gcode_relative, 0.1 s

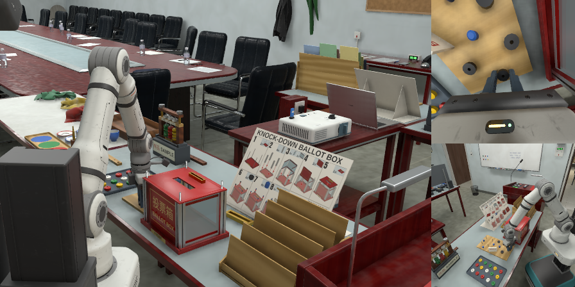R 512 -71 25, 0 0 -100, -93 -37 0, 26. Base. Camera -964 -350 755, 95 1 -32, 2 -100 2

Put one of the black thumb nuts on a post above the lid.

G91 G1 X0.1 Y0.0 Z7.6 A0.0 B0.0 C0.0 S0.3
